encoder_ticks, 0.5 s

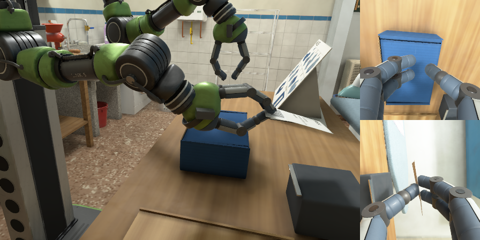R joints 13 7 92 26 -60 -36, 707 -252 1048, 95 31 -6, 6 1 100, 0, tips 0 -8 145, 12 4 147, -12 6 146. L joints -25 22 96 -18 -77 -156, 620 14 1057, 7 -1 -100, 100 4 7, 13, tips 0 16 146, 12 -14 146, -12 -14 147. Torso joints 740. Base. Camera 666 -734 1206, -22 90 -37, 97 25 3
2199,2127,3100,2345,1368,1638,0,0,-8,145,12,4,147,-12,6,146,1769,2296,3144,1842,1167,278,13,0,16,146,12,-14,146,-12,-14,147,740,0,0,2048

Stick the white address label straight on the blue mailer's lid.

2019,1941,3284,2214,1443,1828,0,0,1,140,12,-4,143,-12,-2,142,1769,2297,3143,1842,1168,278,13,0,16,146,12,-14,146,-12,-15,147,740,0,0,2048
